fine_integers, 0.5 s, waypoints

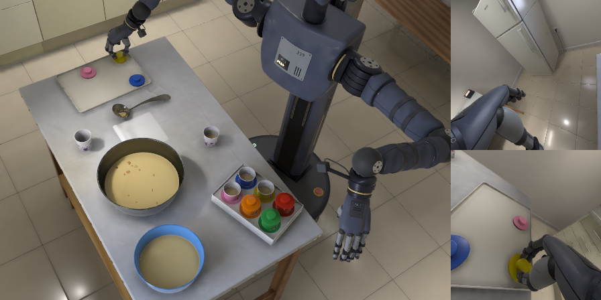R 293 -685 31, 0 0 -100, 84 -54 0, 23, tips 15 28 124, 24 65 125, 6 66 125, -10 41 63, -21 39 57. L 539 472 336, 0 0 -100, -85 -52 0, 96, tips 15 12 123, 21 -106 124, 4 -106 125, -13 -107 122, -28 -104 102. Base. Camera 1254 585 1522, -48 -34 -80, -66 75 8
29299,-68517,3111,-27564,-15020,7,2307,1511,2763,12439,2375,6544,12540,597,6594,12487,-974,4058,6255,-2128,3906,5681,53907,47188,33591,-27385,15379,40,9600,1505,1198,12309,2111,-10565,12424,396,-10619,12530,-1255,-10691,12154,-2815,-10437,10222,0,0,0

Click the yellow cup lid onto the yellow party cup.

29750,-64378,7936,-27060,-15896,-15,781,1600,3560,12255,2322,6194,12455,595,6365,12428,-969,4062,5801,-2087,3983,5307,53908,47231,33587,-27389,15382,33,9600,1502,1197,12309,2112,-10565,12424,396,-10619,12530,-1256,-10691,12154,-2817,-10437,10222,-1,0,1
